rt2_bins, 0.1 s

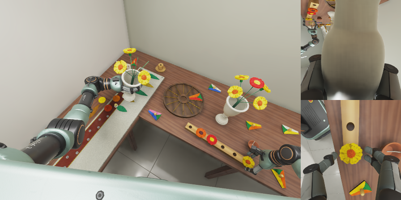R 315 -477 41, 6 13 -99, 88 -47 0, 65, tips 0 -42 146, 12 41 147, -12 41 146. L 607 124 241, 25 -97 -6, 96 24 13, 42, tips 0 34 143, 12 -22 143, -12 -28 144. Base. Camera 124 7 823, 54 6 -84, 12 -99 0

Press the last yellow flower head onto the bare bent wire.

0 128 128 128 128 128 128 123 128 128 128 128 128 128 128 128 128 128 128 128 128 128 128 200 128 128 128 128 128 128 128 128 128 128 128 128
